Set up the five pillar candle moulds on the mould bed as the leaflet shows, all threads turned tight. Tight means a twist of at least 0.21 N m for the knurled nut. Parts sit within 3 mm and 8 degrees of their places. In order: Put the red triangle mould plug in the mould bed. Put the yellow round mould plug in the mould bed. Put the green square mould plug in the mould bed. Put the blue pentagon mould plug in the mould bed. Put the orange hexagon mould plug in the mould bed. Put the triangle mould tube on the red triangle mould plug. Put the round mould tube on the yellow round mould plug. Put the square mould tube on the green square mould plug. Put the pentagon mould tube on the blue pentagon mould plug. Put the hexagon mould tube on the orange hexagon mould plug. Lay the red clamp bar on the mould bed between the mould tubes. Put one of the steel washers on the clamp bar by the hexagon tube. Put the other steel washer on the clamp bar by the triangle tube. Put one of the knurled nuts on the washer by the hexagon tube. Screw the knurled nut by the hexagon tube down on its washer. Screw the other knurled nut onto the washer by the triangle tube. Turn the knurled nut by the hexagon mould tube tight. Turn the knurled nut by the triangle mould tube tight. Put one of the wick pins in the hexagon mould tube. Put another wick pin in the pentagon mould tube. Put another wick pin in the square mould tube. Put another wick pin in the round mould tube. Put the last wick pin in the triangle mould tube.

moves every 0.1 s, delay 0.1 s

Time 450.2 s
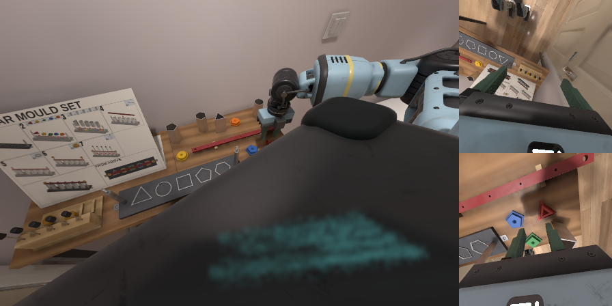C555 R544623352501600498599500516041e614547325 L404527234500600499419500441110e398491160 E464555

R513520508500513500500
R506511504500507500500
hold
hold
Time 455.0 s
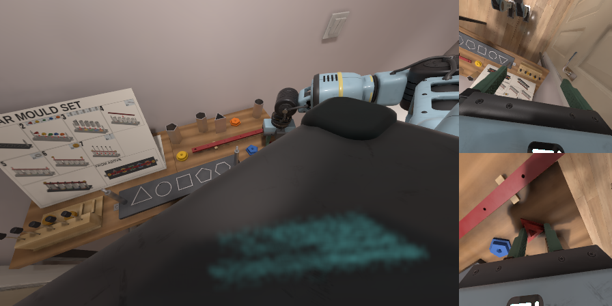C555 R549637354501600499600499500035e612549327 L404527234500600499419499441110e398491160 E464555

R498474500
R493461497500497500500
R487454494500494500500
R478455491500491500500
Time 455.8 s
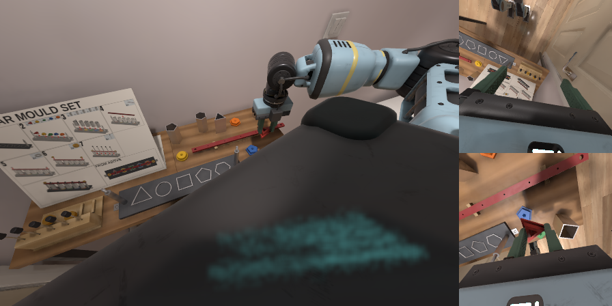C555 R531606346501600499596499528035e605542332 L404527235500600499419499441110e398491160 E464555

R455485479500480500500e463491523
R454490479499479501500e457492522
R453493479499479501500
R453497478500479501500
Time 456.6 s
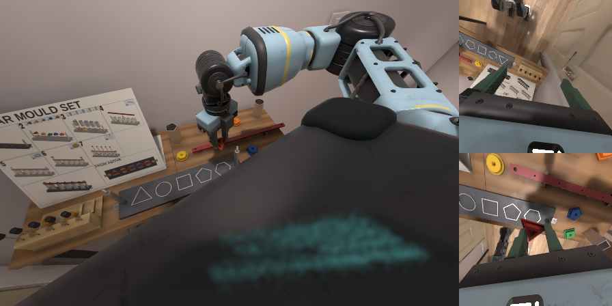C555 R490601327501600499560500580035e564537346 L404527234500600499419499441110e399491160 E464555

R454507478500479501500e448502500
R454510478500479501500e449505497
R454511479500479501500e450507493
R454511479500479501500e451507490
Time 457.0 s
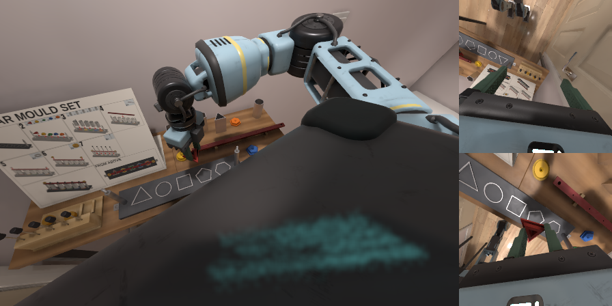C555 R469605317501600499531501595035e540539345 L404527234500600499419499441110e399491160 E464555

R455513478499479500500
R456516479499480500500
R455516479500480501500
R457519479500480501500
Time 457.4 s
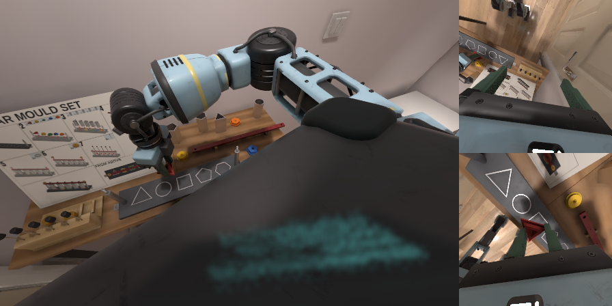C555 R449612307502600498499502600035e519544337 L404527234500600499419499441110e399491160 E464555

R458521480500481501500
R459525482500482501500
R462528483500483501500
R471528487500487501500
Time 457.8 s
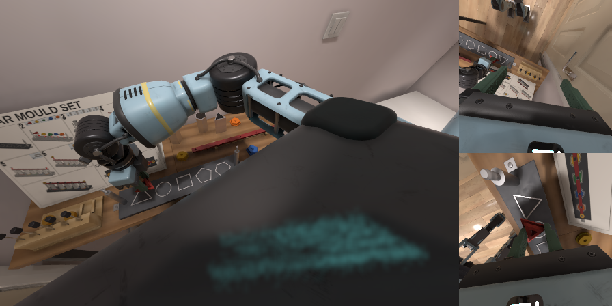C555 R431622299502600498471502596035e502552325 L404527234500600499419499441110e399491160 E464555

R481526492500491501500
R491520497
R498513499500499501500
R500506500
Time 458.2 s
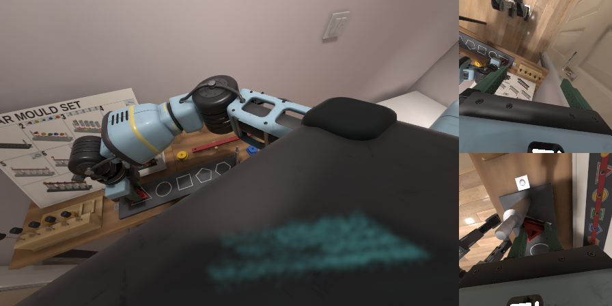C555 R426631296501600498463502593035e497558319 L404527234500600499419499441110e399491160 E464555

hold
R500500501
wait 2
R501502500501499499500
R501504501502497498500
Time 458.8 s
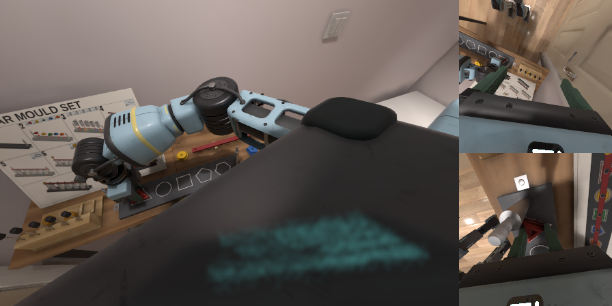C555 R426632296501600498463502593035e497558319 L404527234500600499419499441110e399491160 E464555

R500506501502498499500
R500506500
R501502500
R501501500
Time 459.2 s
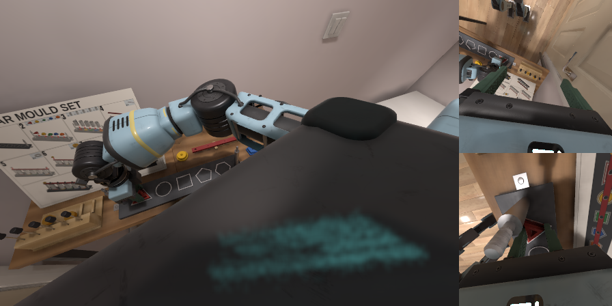C555 R426633297502600500461500592035e496558319 L404527234500600499419499441110e398491160 E464555

R500500500
hold
hold
R500500500500500500510
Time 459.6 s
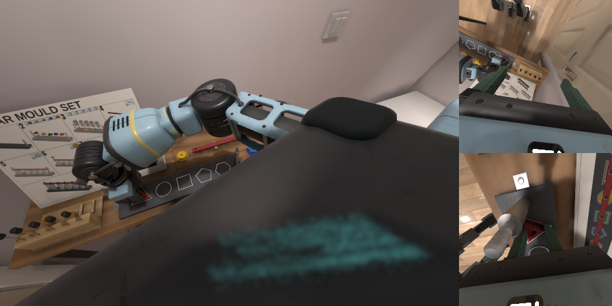C555 R426633297502600500461501592035e496558318 L404527234500600499419499441110e399491160 E464555

R500500500500500500509
hold
hold
R501496502
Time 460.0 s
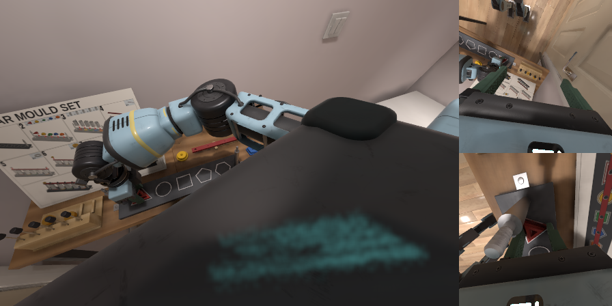C555 R426633297502600500461500592044e496558318 L404527234500600499419499441110e399491160 E464555

R503488505500499500500
R509481513500498500500
R516480524500496500500
R522481534500494500500
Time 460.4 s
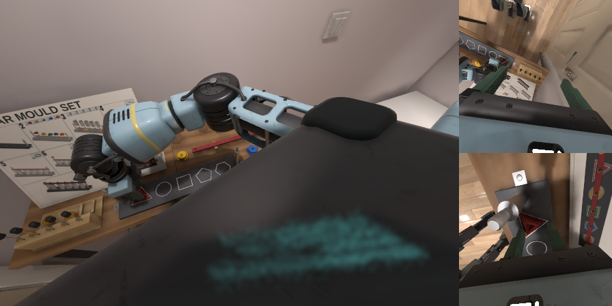C555 R429628301502600501459500591044e501554324 L404527234500600499419500441110e399491160 E464555

R525483539500494500500
R527487542500494501500
R528491542500493501500
R528495542500493500500
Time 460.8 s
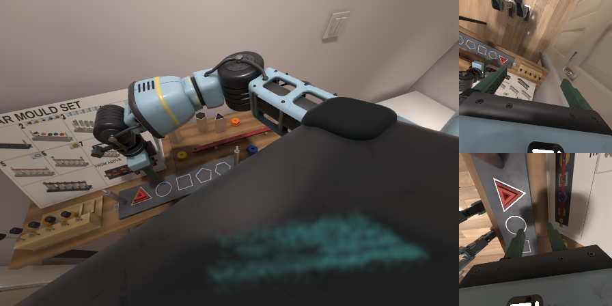C555 R440621318501600501450500587044e516550335 L404527234500600499419500441110e399491160 E464555

R527500541499493500500
R524508537499494500500e525500511
R518514529500496500500
R512519519501497500500
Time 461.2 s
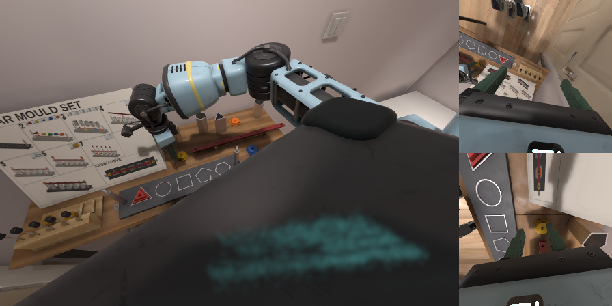C555 R451622336500600500442500581044e526550341 L404527234500600499419500441110e398491160 E464555

R507523510
R502518504
R500508501500500500500
hold
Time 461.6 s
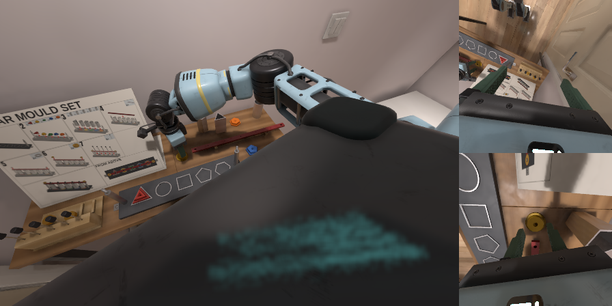C555 R454630340501600500440500580044e528554341 L404527234500600499419499441110e398491160 E464555

R500500499
hold
R500505500
R500514500
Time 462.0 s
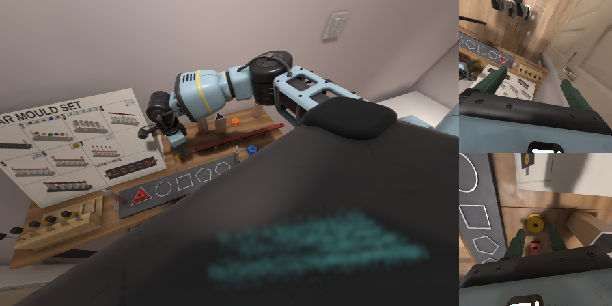C555 R454631339500600500440500580044e527554341 L404527234500600499419499441110e398491160 E464555

R500518499
R500514499
R499508500
hold
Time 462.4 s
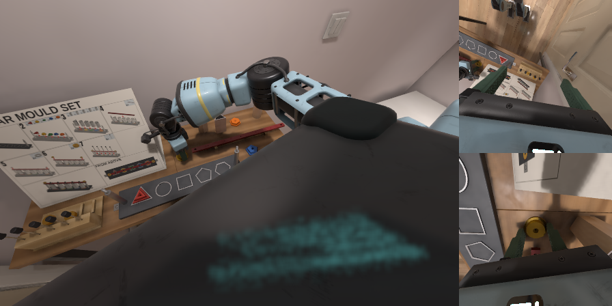C555 R454637339501600500440500580044e527558340 L404527234500600499419499441110e399491160 E464555

hold
hold
R500501500500500500484
hold
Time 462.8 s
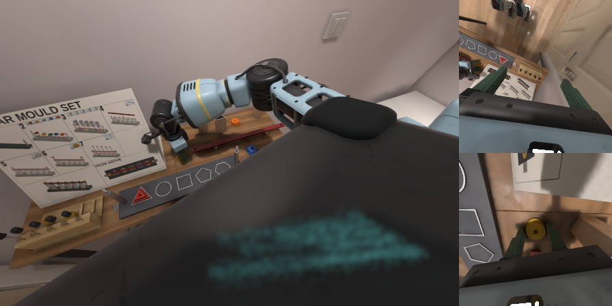C555 R453637339501600500440500580041e526558340 L404527235500600499419499441110e398491160 E464555

hold
hold
R500500500500499500500
R500491498500498500500
R499481495500496500500
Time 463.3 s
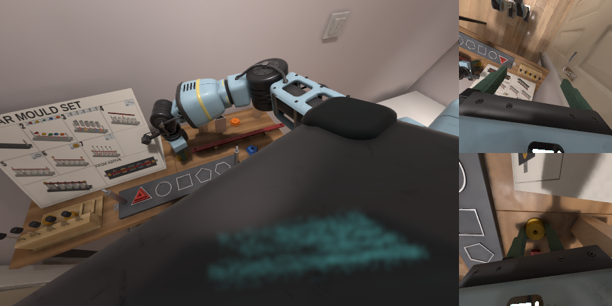C555 R454637339501600500439501579038e527557340 L404527234500600499419499441110e398491160 E464555

R496478486500489500500
R494482477500481500500
R492487469500475500500
R491492465500472500500
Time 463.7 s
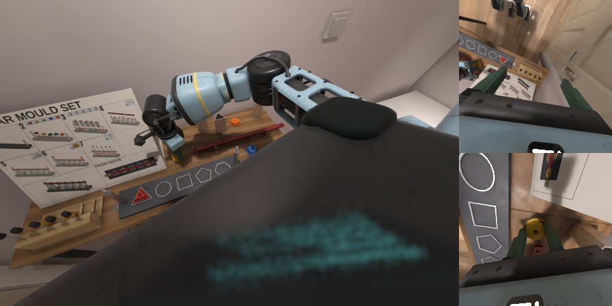C555 R452628332500600500424500565038e525553340 L404527234500600499419499441110e398491160 E464555

R490496462500470500500
R490499463500470500500
R491502462499470500500
R491504464499471500500
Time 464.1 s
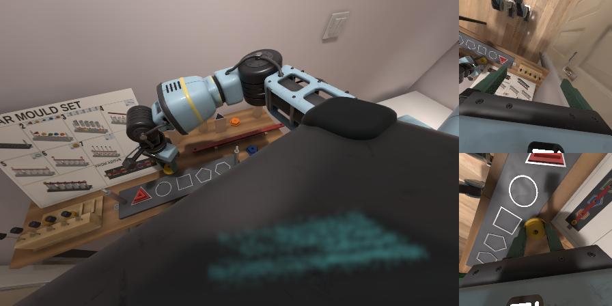C555 R447627315500600500403500524038e518553337 L404527234500600499419499441110e398491160 E464555

R492506470500475500500
R494506477500482500500
R497508487500490500500
R499508494500495500500
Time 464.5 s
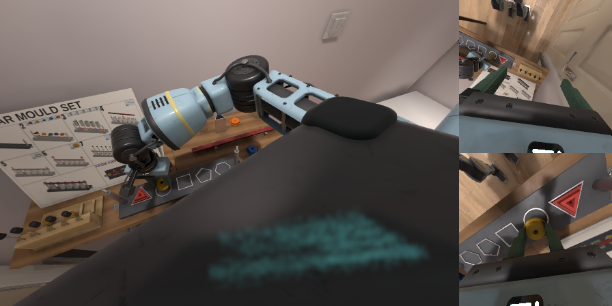C555 R445629303500600500400500490038e512554333 L404527234500600499419499441110e399491160 E464555

R500506499
R500502500
hold
hold
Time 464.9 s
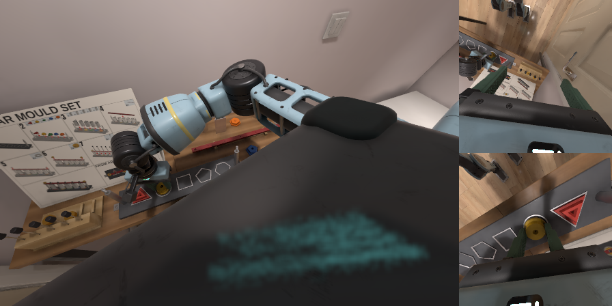C555 R445632302501600500401501488038e512555333 L404527234500600499419499441110e399491160 E464555

R499503501
R499506501
R500508500
R500507500
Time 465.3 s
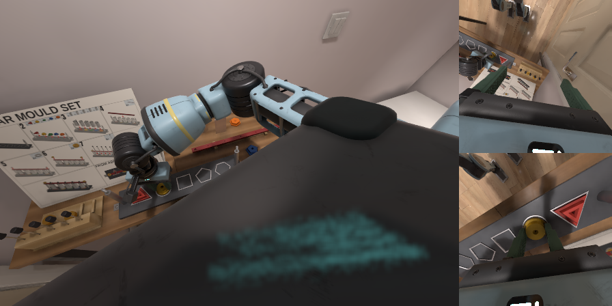C555 R444634302500600500401500488038e512556332 L404527234500600499419499441110e398491160 E464555

R500503500
R500501500
R500500500
hold
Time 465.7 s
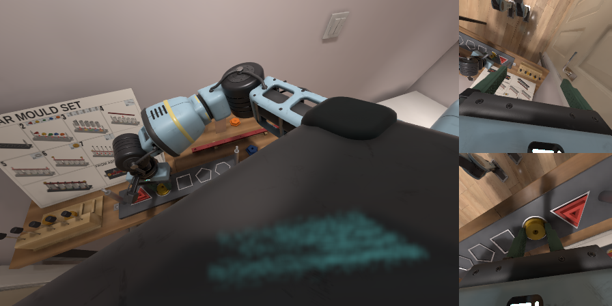C555 R444634302501600500401501488038e512556332 L404527234500600499419499441110e398491160 E464555

hold
R500500500500500500510
R500500500500500500507
hold
hold
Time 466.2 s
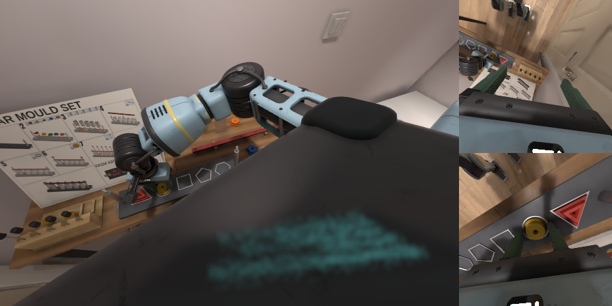C555 R444634302501600500401501488046e512556332 L404527234500600499419499441110e398491160 E464555

R500498500
R502489500500499500500e502489503
R507478502500498500500
R518471506500496500500
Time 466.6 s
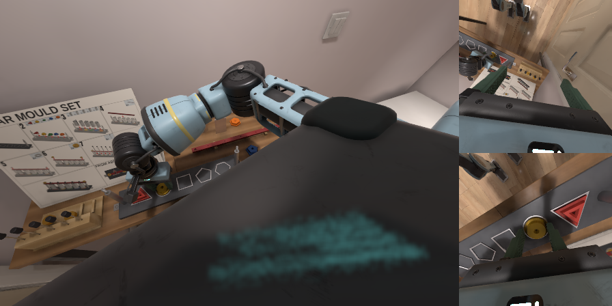C555 R445630302500600500401500487045e513552334 L404527234500600499419499441110e399491160 E464555

R529468509500494500500
R538469511500492500500
R543472511500490500500
R546476513500489500500
